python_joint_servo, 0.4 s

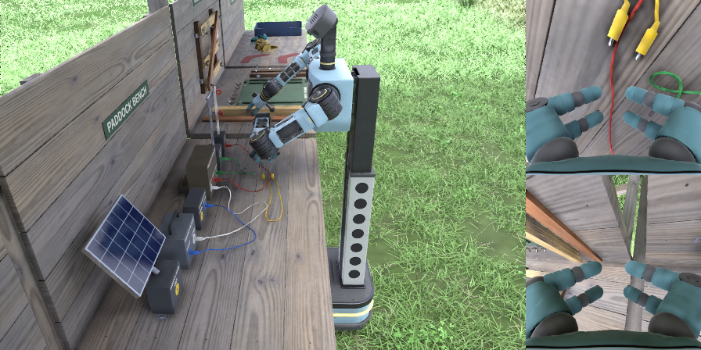R joints 39 101 -70 134 22 -56 -8, 421 -445 145, 61 -35 -71, 32 93 -18, 25, tips 19 -20 109, 19 21 109, -19 21 109, -19 -21 110. L joints 58 10 -92 100 58 -89 -60, 325 -48 34, 0 0 -100, 87 49 0, 25, tips 19 21 109, 19 -21 109, -19 -20 109, -19 21 109. Torso joints 785. Base. Camera 210 1732 977, 6 -87 -49, -100 -5 -4
right.servo_j([0.672, 1.768, -1.216, 2.342, 0.377, -0.979, -0.138])
right.gripper.move(0.025)
right.move_thumb(0.019, -0.020, 0.109)
right.move_index(0.019, 0.021, 0.109)
right.move_middle(-0.019, 0.021, 0.109)
right.move_ring(-0.019, -0.021, 0.110)
left.servo_j([1.014, 0.179, -1.598, 1.746, 1.006, -1.547, -1.050])
left.gripper.move(0.025)
left.move_thumb(0.019, 0.021, 0.109)
left.move_index(0.019, -0.021, 0.109)
left.move_middle(-0.019, -0.020, 0.109)
left.move_ring(-0.019, 0.021, 0.109)
torso.move(0.785)
base.move(0.000, 0.000, 0.000)

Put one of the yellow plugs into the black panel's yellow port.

right.move_ring(-0.019, -0.022, 0.110)
left.servo_j([0.956, 0.162, -1.651, 1.653, 0.944, -1.458, -1.080])
left.move_middle(-0.019, -0.021, 0.109)
